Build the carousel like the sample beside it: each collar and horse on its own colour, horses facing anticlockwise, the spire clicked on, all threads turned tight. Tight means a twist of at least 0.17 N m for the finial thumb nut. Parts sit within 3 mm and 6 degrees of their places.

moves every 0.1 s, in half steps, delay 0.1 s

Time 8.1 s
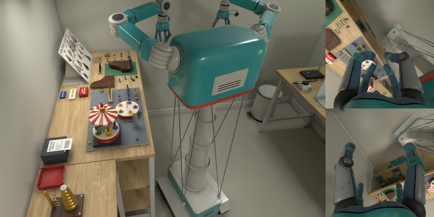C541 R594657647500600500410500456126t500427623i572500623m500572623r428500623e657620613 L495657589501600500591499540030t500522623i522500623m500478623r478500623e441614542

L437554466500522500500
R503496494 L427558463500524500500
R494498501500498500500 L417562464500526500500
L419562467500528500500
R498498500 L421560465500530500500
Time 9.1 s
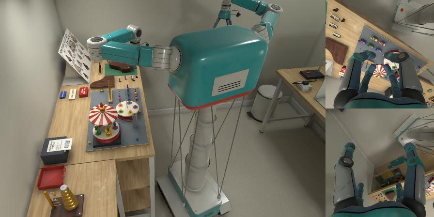C541 R596657645500600500410500457126t500427623i572500623m500572623r428500623e658620611 L455690571501600500599499488030t500522623i522500623m500478623r478500623e419630509

L419554465500532500500
L419552463500530500500
L419552465500530500500
R500498500 L419552465500530500500
L419552465500528500500
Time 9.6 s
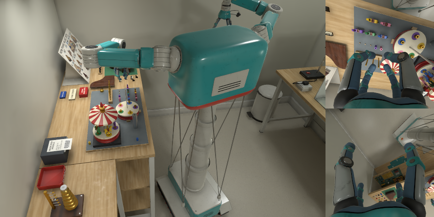C541 R596657645500600500410500457126t500427623i572500623m500572623r428500623e658620611 L432706562502600500592499460030t500522623i522500623m500478623r478500623e416633494

L423550465500524502500
L432544470500518502500
L444538475500514500500
L465530485500510500500
L485522493
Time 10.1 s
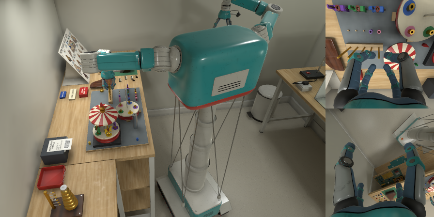C541 R596657645500600500410500457126t500427623i572500623m500572623r428500623e658620611 L413719554501600500583499444030t500522623i522500623m500478623r478500623e416636487

hold
hold
L502498500
hold
L500502500t500495500i495500500m500505500r505500500
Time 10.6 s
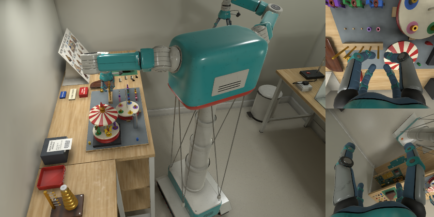C541 R596657645500600500410500457126t500427623i572500623m500572623r428500623e658620611 L413721554501600500582499443030t500522623i522500623m500478623r478500623e416638487

L500518502502500500500
L500540504t500495500i494500500m500506500r506500500
L500558502t500495500i494500500m500506500r506500500e506530519
L500562502t500495500i494500500m500506500r506500500e508534521
L500554500t500495500i494500500m500506500r506500500e509532515
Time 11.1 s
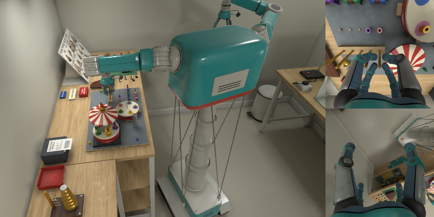C541 R596657645500600500410500457126t500427623i572500623m500572623r428500623e658620611 L412731555501600500582499443018t500515623i515500624m500485624r485500624e417642490

L502542498t500495500i494500500m500506500r506500500e507526511
L500526498t500495500i494500500m500506500r506500500
L502514498t500495499i494500499m500506499r506500499
L500504500t500495499i493500499m500507499r507500499
Lt500498500i497500499m500504499r503500499
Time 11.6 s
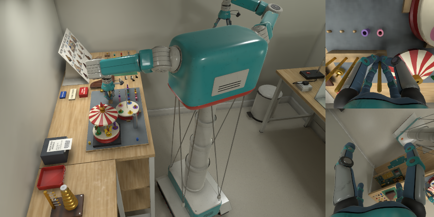C541 R596657645500600500410500457126t500427623i572500623m500572623r428500623e658620611 L413740555501600500582499443004t500509623i508500624m500492624r492500624e418648492

Lt500496498i493500496m500507496r508500496
Lt500492495i488500492m500512492r513500492
Li487500492m500512492r513500492
hold
hold
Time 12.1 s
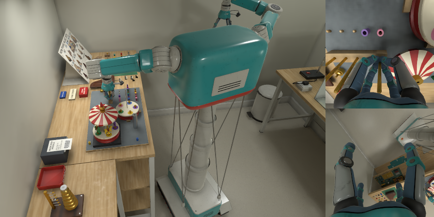C541 R596657645500600500410500457126t500427623i572500623m500572623r428500623e658620611 L412740555501600500582499443001t500508623i507500623m500493623r493500624e418648493

L502482498
L502462498
R502496498 L500434498502498500500
L503410492500496500500
L508398481500494500500
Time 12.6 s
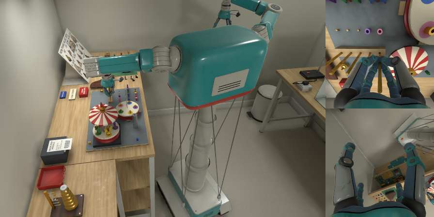C541 R596657645500600500410500457126t500427623i572500623m500572623r428500623e658620611 L413730554501600501583500444001t500508623i507500623m500493623r493500623e417644490

L517402467500492500500
L524408456500490500500
L531416445500490500500
L540426435500490500500
R502498498 L551438428498490500500
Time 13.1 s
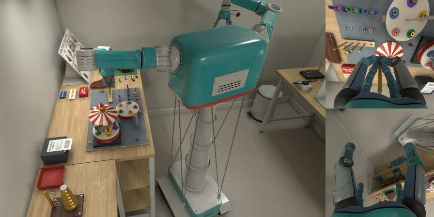C541 R596657645500600500410500457126t500427623i572500623m500572623r428500623e658620611 L418706543500600501587500451001t500508623i507500623m500493623r493500623e415627477

L559452427500488498500
L567466426500488498500
L573484426498488500500
L578500433498488500500
L577526445500490500500
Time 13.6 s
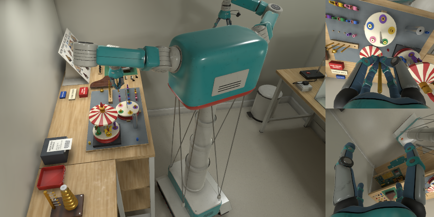C541 R596657645500600500410500457126t500427623i572500623m500572623r428500623e658620611 L436697524500600500592500461001t500508623i507500623m500493623r493500623e420612460

L572552456500490500500
L554576475500490498500
L533588491500490498500
L514584503e483568531
L501570508500496500500
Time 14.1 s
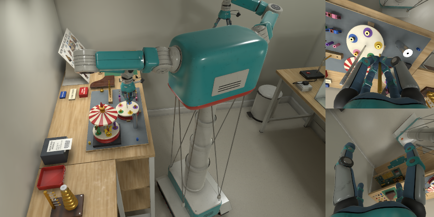C541 R596657645500600500410500457126t500427623i572500623m500572623r428500623e658620611 L451715516501600500595499470001t500508623i507500623m500493623r493500623e418621462

L495548508
L498530502500498500500
L498512500i488501493m500511494r513501492
hold
L500498498
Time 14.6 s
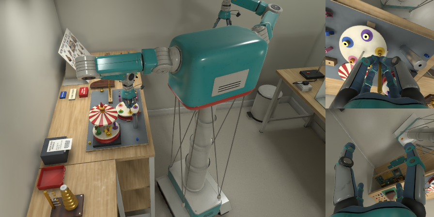C541 R596657645500600500410500457126t500427623i572500623m500572623r428500623e658620611 L450725518501600501596499471001t500508623i507500623m500493623r493500623e417631466

hold
hold
L500498498
L500500500
L500504500
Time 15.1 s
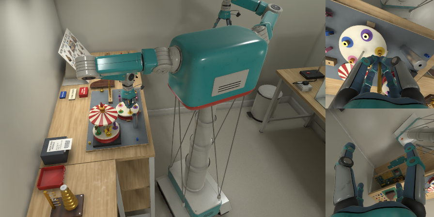C541 R596657645500600500410500457126t500427623i572500623m500572623r428500623e658620611 L450725517501600501596499471001t500508623i507500623m500493623r493500623e417631466

L500506498
L500508498
L500508498
L500506500
L500506500
